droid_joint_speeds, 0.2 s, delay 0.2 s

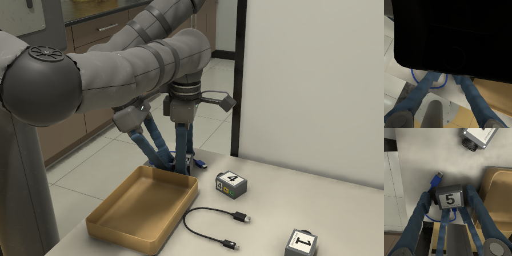R joints 73 0 -94 86 -138 104 38, 426 118 23, -3 -1 -100, 29 -96 0, 78. L joints 95 14 -132 132 -163 97 -62, 388 98 18, 46 14 -88, 29 -96 0, 18. Camera 755 -544 476, -38 81 -45, 91 42 -1

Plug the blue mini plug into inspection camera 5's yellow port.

[0.25, 0.16, 0.12, 0.15, 0.16, 0.17, -0.05, 0.37, 0.23, 0.04, 0.15, 0.20, 0.21, 0.06, -0.08, 0.86]
